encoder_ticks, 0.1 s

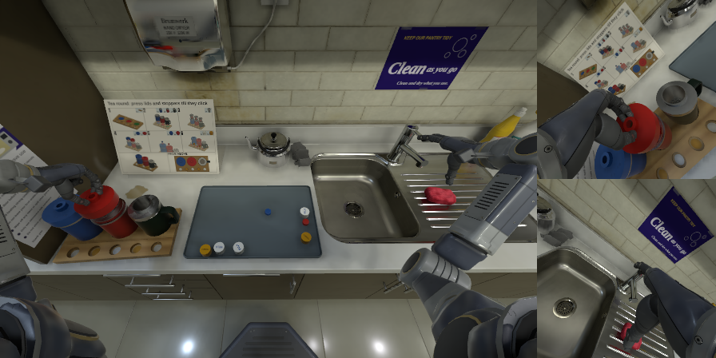R joints 42 47 3 84 30 -92 -34, 540 -483 223, 21 0 -98, 98 1 21, 96, tips -12 -11 117, 26 138 102, 4 140 113, -16 134 108, -36 121 88. L joints 73 50 -33 87 55 -96 -31, 449 494 196, 0 0 -100, -99 17 0, 22, tips 15 -26 125, 24 -63 126, 6 -62 125, -10 -42 56, -22 -42 51. Torso joints 692. Base. Head 0 49. Camera 112 0 651, 66 0 -75, 0 -100 0
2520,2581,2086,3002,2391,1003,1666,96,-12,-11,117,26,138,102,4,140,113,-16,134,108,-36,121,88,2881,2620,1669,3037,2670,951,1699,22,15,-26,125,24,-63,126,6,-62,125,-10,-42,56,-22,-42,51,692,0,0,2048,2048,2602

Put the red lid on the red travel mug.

2520,2581,2086,3002,2391,1003,1666,96,-12,-11,117,25,139,102,4,139,114,-15,133,108,-36,121,88,2881,2619,1669,3041,2670,951,1702,7,16,-43,121,22,-53,124,6,-56,123,-11,-42,56,-21,-42,51,692,0,0,2048,2048,2602
